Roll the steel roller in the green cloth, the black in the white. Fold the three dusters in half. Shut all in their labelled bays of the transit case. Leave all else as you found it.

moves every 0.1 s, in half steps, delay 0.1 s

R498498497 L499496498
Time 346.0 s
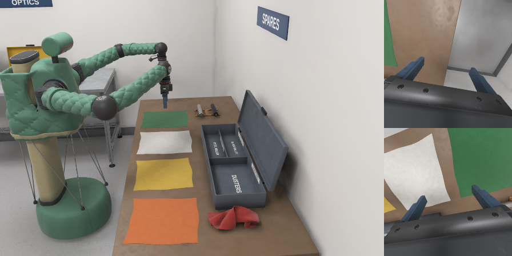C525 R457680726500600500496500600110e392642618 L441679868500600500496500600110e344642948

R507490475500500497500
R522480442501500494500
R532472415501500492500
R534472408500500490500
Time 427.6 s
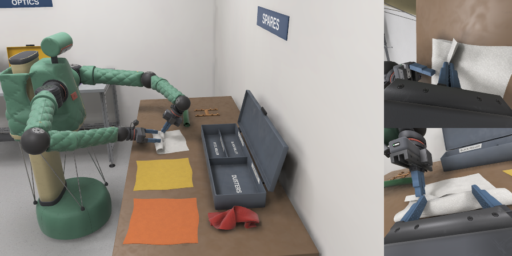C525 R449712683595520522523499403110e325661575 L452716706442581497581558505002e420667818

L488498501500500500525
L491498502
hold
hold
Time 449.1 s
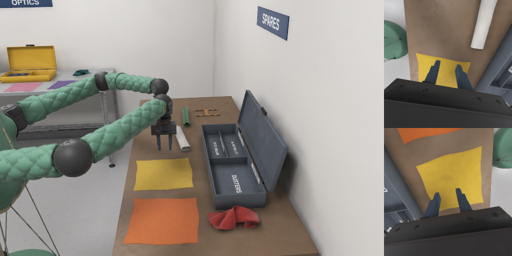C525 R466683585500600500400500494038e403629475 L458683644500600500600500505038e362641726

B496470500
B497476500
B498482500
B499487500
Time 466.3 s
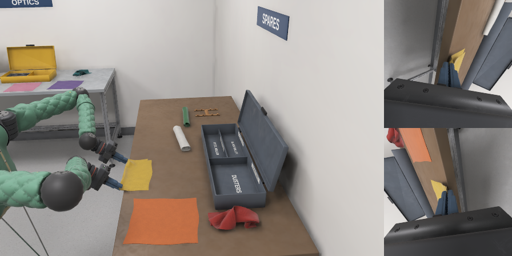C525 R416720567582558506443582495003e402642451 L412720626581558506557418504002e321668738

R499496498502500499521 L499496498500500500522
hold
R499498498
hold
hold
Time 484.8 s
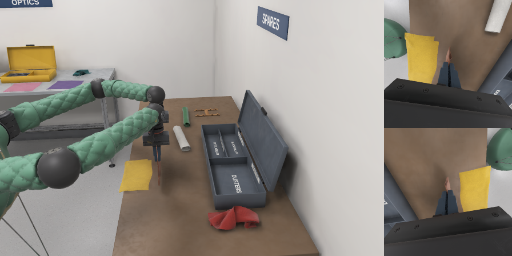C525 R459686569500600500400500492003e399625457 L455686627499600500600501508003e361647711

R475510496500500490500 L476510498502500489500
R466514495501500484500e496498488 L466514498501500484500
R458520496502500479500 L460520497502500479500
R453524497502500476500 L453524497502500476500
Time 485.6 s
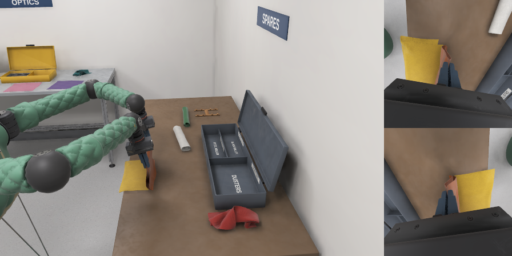C525 R446695568525597502404525492003e396622447 L442695627525597502596475507003e347651723

R459530495501500472500e499502496 L459530498501500472500
R460532497503500470500e500502497 L460530497501500472500
R459532498503500470500 L458532496501500472500
R458532496503500473500 L458532496503500470500
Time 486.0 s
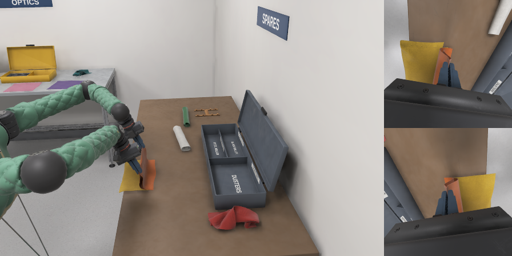C525 R438702568545589503411545493003e394621445 L433702627545589503589455507003e338656729

R458534496501500472500 L459534498503500470500
R458532496501500472500 L460530497501500472500
R459530498501500472500 L458530496503500473500
R459528498501500472500 L458530496503500473500
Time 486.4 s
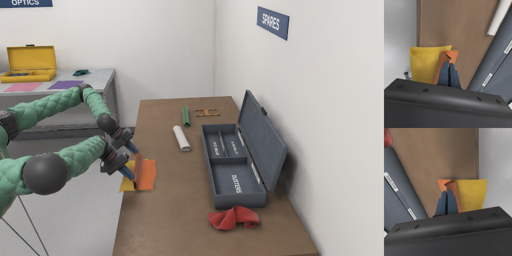C525 R429709568562578505422563493003e396624446 L425709626563578504578437506003e330661734

R458530496503500473500e517526527 L458530496503500473500
R456528498502500476500e518528531 L459526498502500476500
R460522497502500479500e517528530 L462522498502500479500
R468516496501500484500e513524525 L468516496503500483500
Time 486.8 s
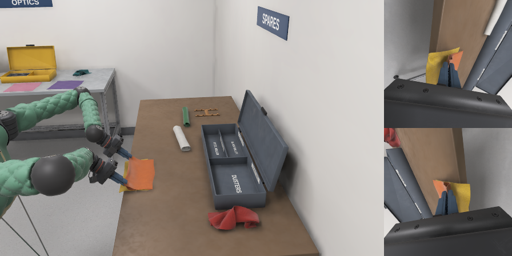C525 R421715568576565506436576494003e399628451 L416715626576565506565424505003e324668737

R479510498502500489500e510516520 L478510497502500489500
R488506497500500493500 L488504497501500494500
L493500498
hold
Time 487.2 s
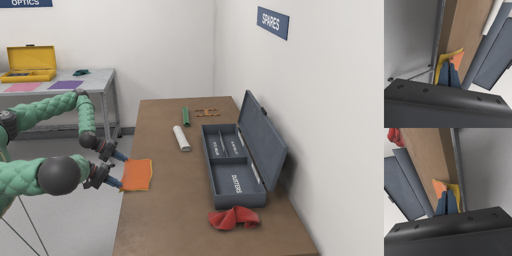C525 R416719567582557507443582495003e401631455 L411718626581558506558418504003e321671738

hold
hold
R497498500
L500498500
R497500500
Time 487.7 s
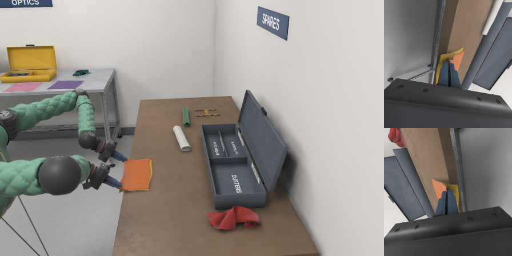C525 R416719567582557506443582494003e401631455 L411719626581558506558418504003e321671738

hold
hold
hold
R502490499502500499515 L502490499499500498515
R507484500502500499530 L507484500499500498530
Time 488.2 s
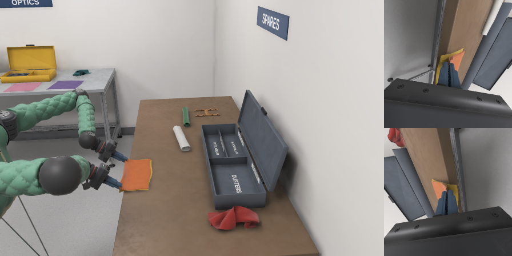C525 R416719567582557506443582495003e401631456 L412719626581558506558418504003e321671738

R509482498 L509482498
R509484498 L508484497
L504488499
hold
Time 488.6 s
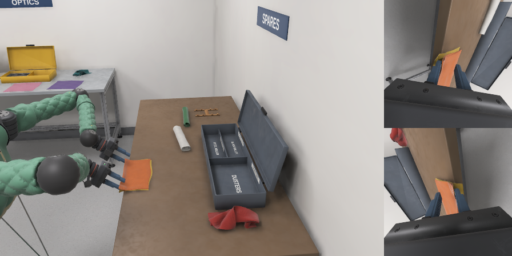C525 R418716568582557507443582495033e400630454 L414716626582557506557418505033e321670738

hold
hold
R493496498500500503500 L493498498501500502500
R488496497499500506500 L489496495501500504500
R478494497498500511500 L480496497500500507500
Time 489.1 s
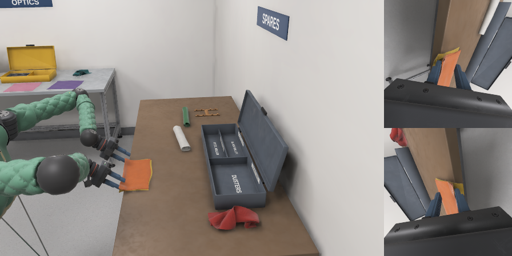C525 R417716568581558506442581495033e400629454 L413716626581558506558419505033e321670738

R470490497499500516500 L475492496499500513500e498486504
R479470495499500523500 L478480497499500518500e503476500
R496452488499500528500 L487464492499500523500
R528448470499502528500 L503456480499500526500
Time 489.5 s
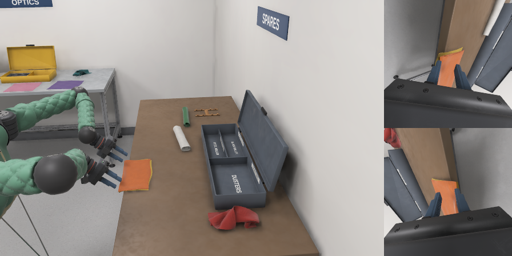C525 R413714567574567506434575494033e398627451 L409714626576565505565424505033e320667738

R553458454499502528500e465480429 L519454469497500527500
R572468442499502526500e464488427 L534464455499500526500
R575476440499502523500e469500434 L543474446499502523500
R575478440500502520500e473506443 L546480441500502520500
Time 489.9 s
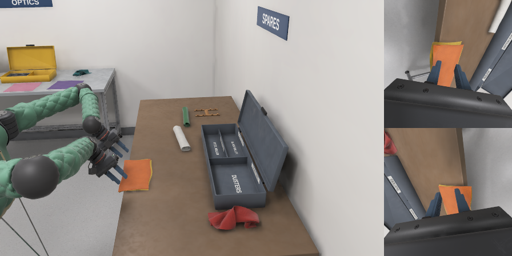C525 R423705559560580504420560494033e391621437 L413706620563578505577437506033e331660734

R573478441500502520500e478508454 L546480441499500518500
R572478440500502520500e482510461 L545482440499500518500
R574478438500500520500e486512471 L545482440499502518500
R574480438500500520500 L546482441500502517500
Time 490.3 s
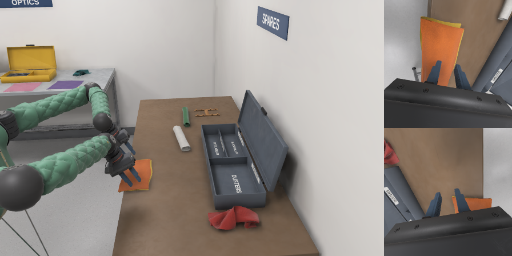C525 R439701547547588503412547495033e385622426 L423703608551586503586449506033e348656723

R577478439498502521500 L548480440499502518500
R575480440497502520500 L548482440499500518500
R576480444499502518500 L546482441499500518500e568488430
R580482451500502517500 L545482440499502518500e563486431
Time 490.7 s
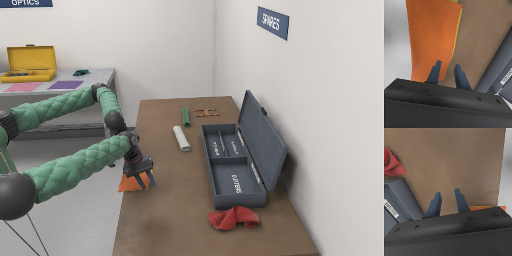C525 R457697533531595502405531495033e383624421 L435699594537593502593463505033e366653707

R586486454499502518500e523516528 L547480438499502518500
R587490463499502518500e532516544 L546480441499500518500
R589492472499500516500e539522553 L546480444499500518500
R593498479498500514500e545530564 L545482442499502518500
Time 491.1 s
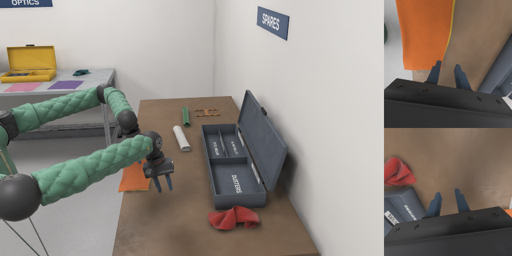C525 R476695524517598501402517496033e387627427 L445696582524597501597476505033e377649692

R594500486499500513500e550534575 L545480442499502518500
R596500489499500513500e550532585 L546480441499502518500
R595502490498500511500e553536595 L546480444500500517500
R584502493498502511500e548536599 L541482448499500516500
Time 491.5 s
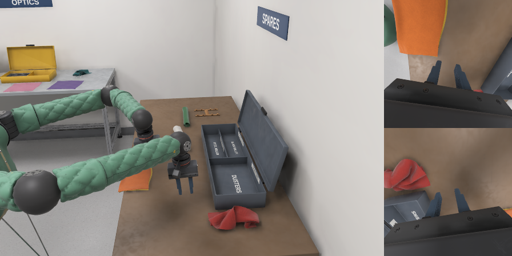C525 R494696521508600501400508496033e393630437 L454693571511599500599489504033e385648680

R571502495499502508500 L534482455499500513500
R550498498499500506500 L522486469499502508500
R529498499 L511490482498500504500
R510494500 L505494494498500501500
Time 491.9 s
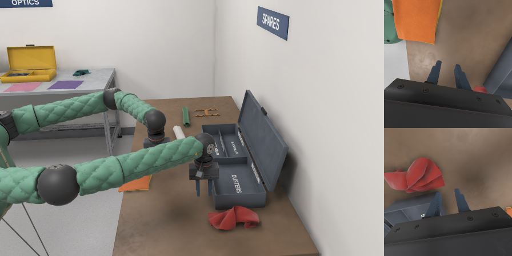C525 R510697519500600501400500496033e401635453 L462690561500600500600500503033e392647666

L499496498500500500500
hold
R498498501 L498498501
hold
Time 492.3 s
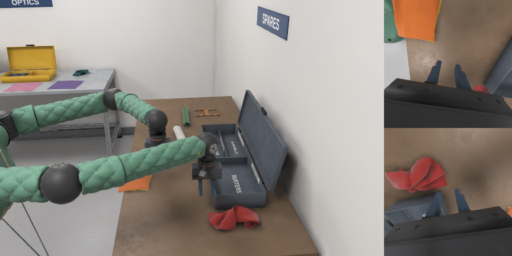C525 R511696519500600501400500496033e401635453 L462690561500600500600500503033e392647666

hold
R500496503
L498496504
hold
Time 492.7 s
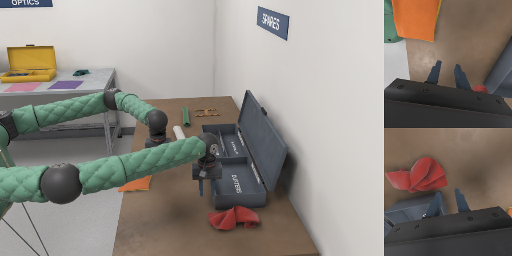C525 R511696519500600500400500496033e401635454 L462690561500600500600500503033e392647666

hold
hold
R501504502
R507514502
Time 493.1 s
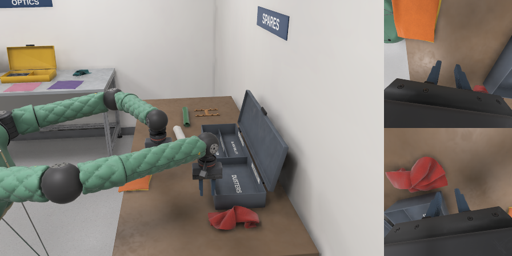C525 R512697520500600500400500496033e401635454 L462690561500600500600500503033e392647666

R514530505
R519544506
R522552506e524546559
R522552506
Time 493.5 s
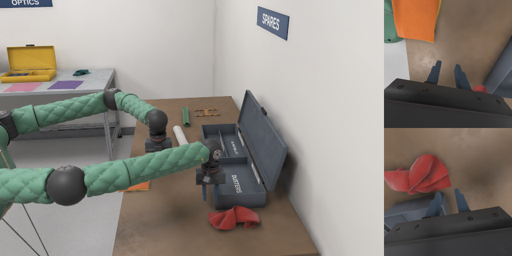C525 R515704520500600500400500496033e403640457 L462690561500600500600500503033e392647666

R518554507
R511552505500500500500
R504548502
R502538499 L497498500
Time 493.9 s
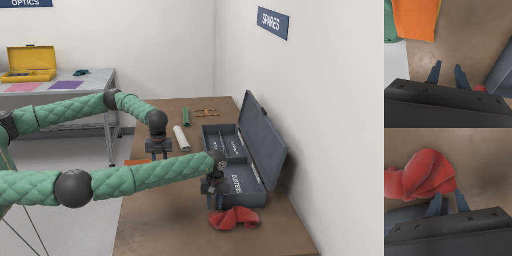C525 R519717522500600500400500496033e406648463 L462690561500600500600500503033e392648666

R499524498
R497514500
R497506500
R497504500
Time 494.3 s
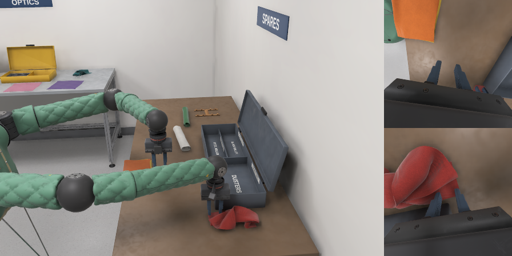C525 R519722521500600500400500496033e406650463 L462690561500600500600500503033e392648666

R498504501e509516536
Re508516534
hold
R497502500
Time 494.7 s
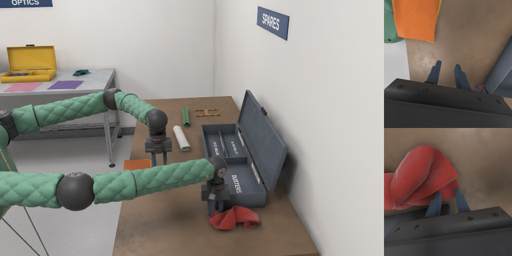C525 R520722521500600500400500496033e406650464 L462690561500600500600500503033e392647666

hold
hold
R496500501500500500491
hold
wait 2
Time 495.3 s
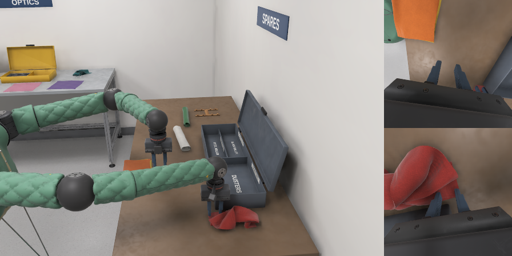C525 R519722521500600500400500496024e406650464 L462690561500600500600500503033e392647666

hold
hold
R497500500500500500494
hold
hold
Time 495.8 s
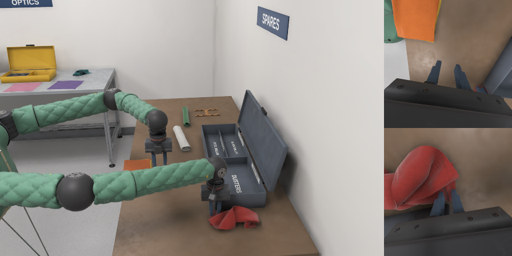C525 R519722521500600501400500496018e406650464 L462690561500600500600500503033e392647666

hold
R497500500500500500492
hold
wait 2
R496500501500500500495
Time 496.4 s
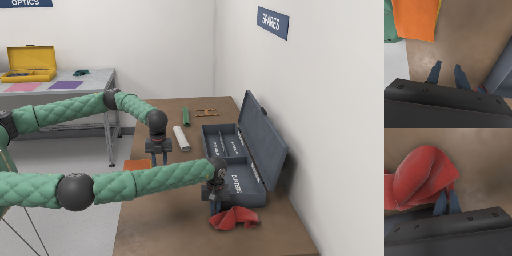C525 R519722521500600501400500496010e406650464 L462690561500600500600500503033e392647666

R496500501500500500495
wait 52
R497496500 L498496501
R494490499 L498494501497500500500
R493476498 L500494503494500499500
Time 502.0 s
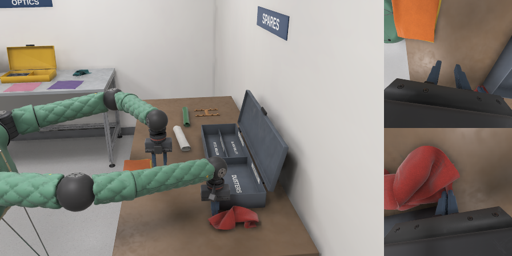C525 R519722521500600501400500496003e406650464 L462690561500600500600500503033e392647666

R489462495 L499492506490500500504
R487446492 L500490507487500499500
R481440491 L500488510484500499506
R478432491e497476502 L502488509483500500500
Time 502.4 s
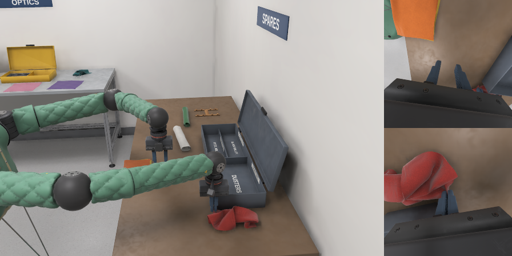C525 R518714520500600501400500496003e405647461 L463689562500600492600500503039e391649669

R476428488 L503486510482500499500
R473424487 L503486510480500500500
R471426487 L501488512480500500504
R471428487e494476495 L503488510480500500500
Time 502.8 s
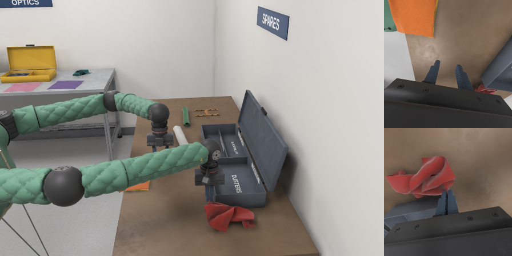C525 R513700518500600501400500496003e402638455 L464687564500598479600500503043e388653675

R470428490e494474499 L503486510482500499503
R470426490e494476499 L503486510480500500500
R469426488e493478498 L503486510480500500500
R472426489 L504484509480500500500
